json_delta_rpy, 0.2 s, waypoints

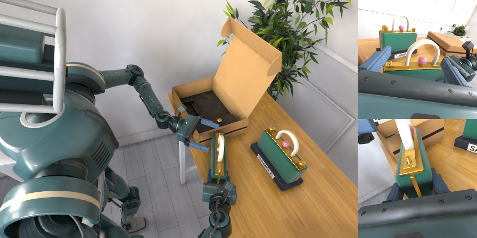R 494 -68 53, 31 90 -30, 94 -33 0, 52. L 493 39 147, 80 -60 -2, -60 -80 0, 110. Base. Camera 285 -415 777, 12 67 -73, 98 -21 -2

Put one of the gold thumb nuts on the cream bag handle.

{"right": {"position": {"x": -1.7, "y": 1.0, "z": -2.8}, "rotation": {"roll": -0.1, "pitch": 0.3, "yaw": 0.3}, "grip": 0.38}, "left": {"position": {"x": 7.3, "y": 16.1, "z": 7.4}, "rotation": {"roll": 1.8, "pitch": 1.0, "yaw": -9.0}}, "base": {"forward": -0.1, "left": 0.0, "turn_left": 0.0}}
